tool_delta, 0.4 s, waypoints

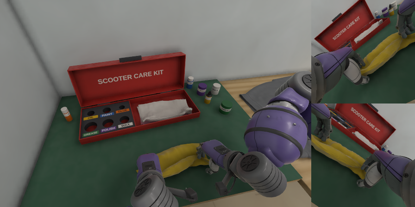R 172 515 256, -3 99 10, -30 -11 95, 36, tips 15 21 124, 21 72 125, 4 73 125, -13 73 122. L -7 516 215, -1 99 10, 18 10 -98, 36, tips 15 -21 124, 21 -72 125, 4 -73 125, -12 -73 122. Base. Camera 550, 0 68 73, 100 0 0

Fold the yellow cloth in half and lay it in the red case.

R495521449507500501526t500487500i500513500m500513500r500513500 L496486446495498500526t500513500i500487500m500488500r500487500 B500500500
